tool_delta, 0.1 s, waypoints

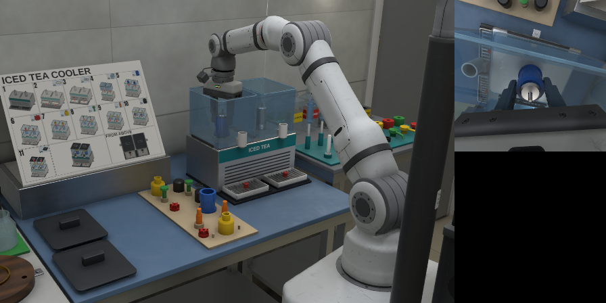R -5 494 1581, 0 100 0, -81 0 58, 45. Camera 691, 1 35 94, 100 -2 0

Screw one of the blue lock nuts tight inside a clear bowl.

R500501499499500537490
